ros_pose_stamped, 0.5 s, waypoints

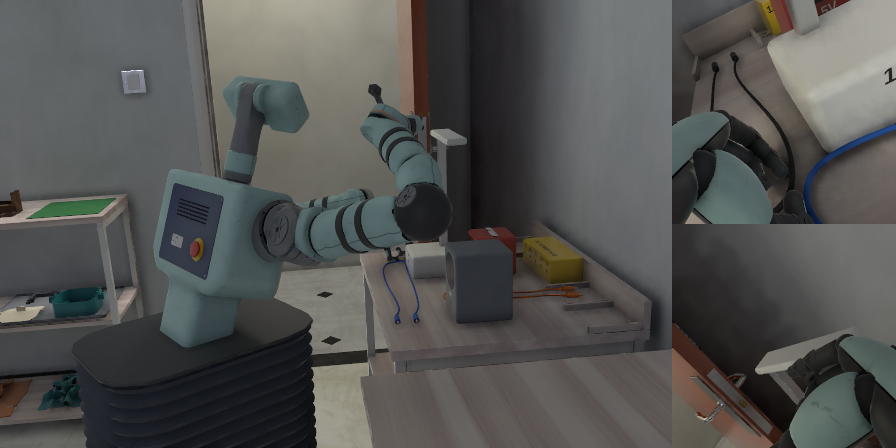R 444 -170 398, 36 92 -15, 92 -37 -8, 61, tips 13 -11 103, 13 89 104, 5 37 63. L 608 9 -2, -19 -32 -93, -87 50 0, 6, tips 15 -26 90, 15 -53 91, 5 -37 63. Base. Camera -559 -1241 574, 58 77 -26, 78 -62 -6
right_pose: {position: {x: 0.4442, y: -0.1695, z: 0.3982}, orientation: {x: -0.643, y: -0.401, z: -0.523, w: 0.391}}
right_gripper: {position: 0.0607}
right_thumb: {thumb_x: 0.0127, thumb_y: -0.0106, thumb_z: 0.1032}
right_index: {index_x: 0.0132, index_y: 0.0888, index_z: 0.1039}
right_middle: {middle_x: 0.0050, middle_y: 0.0366, middle_z: 0.0625}
left_pose: {position: {x: 0.6078, y: 0.0092, z: -0.0021}, orientation: {x: 0.492, y: -0.849, z: 0.093, w: 0.165}}
left_gripper: {position: 0.0063}
left_thumb: {thumb_x: 0.0149, thumb_y: -0.0259, thumb_z: 0.0905}
left_index: {index_x: 0.0147, index_y: -0.0531, index_z: 0.0915}
left_middle: {middle_x: 0.0051, middle_y: -0.0366, middle_z: 0.0625}
base: {forward: 0.0000, left: 0.0000, turn_left: 0.000}

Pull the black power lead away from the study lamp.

right_pose: {position: {x: 0.4444, y: -0.1697, z: 0.3981}, orientation: {x: -0.643, y: -0.401, z: -0.523, w: 0.391}}
right_gripper: {position: 0.0606}
right_thumb: {thumb_x: 0.0126, thumb_y: -0.0103, thumb_z: 0.1033}
right_index: {index_x: 0.0138, index_y: 0.0890, index_z: 0.1043}
right_middle: {middle_x: 0.0048, middle_y: 0.0368, middle_z: 0.0626}
left_pose: {position: {x: 0.6085, y: 0.0094, z: -0.0019}, orientation: {x: 0.492, y: -0.849, z: 0.093, w: 0.165}}
left_gripper: {position: 0.0000}
left_thumb: {thumb_x: 0.0149, thumb_y: -0.0290, thumb_z: 0.0905}
left_index: {index_x: 0.0161, index_y: -0.0438, index_z: 0.0916}
left_middle: {middle_x: 0.0044, middle_y: -0.0366, middle_z: 0.0623}
base: {forward: -0.0001, left: 0.0000, turn_left: 0.001}
